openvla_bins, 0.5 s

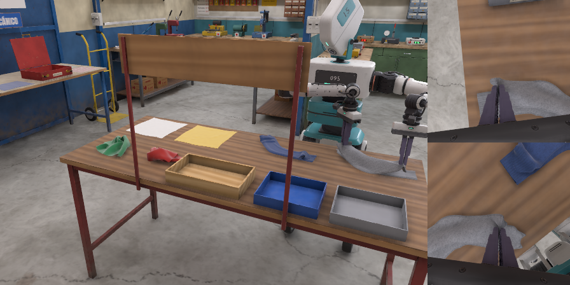R 642 -2 1649, 1 92 39, -23 -38 90, 4. L 813 83 1444, -7 97 24, -92 -15 36, 4. Base. Camera 1523, 0 -92 -39

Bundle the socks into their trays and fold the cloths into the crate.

143 142 146 128 128 128 11 142 142 146 128 128 128 13 128 128 128
